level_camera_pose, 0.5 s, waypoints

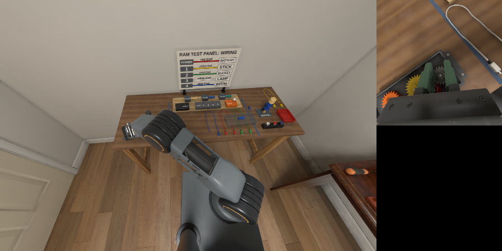R -235 657 456, 26 70 67, 93 1 -37, 21. Base. Camera 724, 0 82 58, 100 0 0
R441664364526570567593501463021 B500500500

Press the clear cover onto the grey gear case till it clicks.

R446653364525570567594500465021
